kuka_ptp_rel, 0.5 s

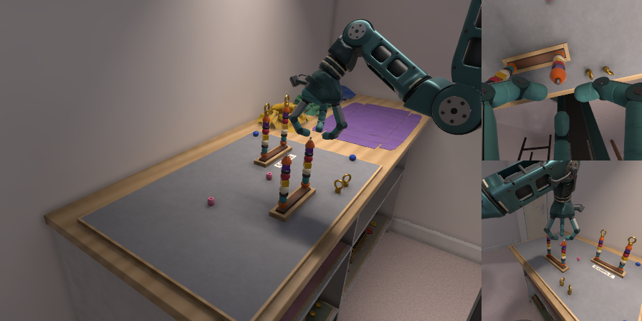R joints 17 -7 125 35 -95 127, 365 -25 188, 1 -1 -100, -70 -72 0, 35, tips 0 -27 136, 22 13 136, -22 13 137. Torso joints 836. Base. Camera 52 737 510, 52 -73 -44, -81 -59 2

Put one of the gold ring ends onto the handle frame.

PTP_REL {A1 12.27, A2 -6.02, A3 -10.47, A4 4.04, A5 -1.15, A6 -31.43}
GRIP(38.4)
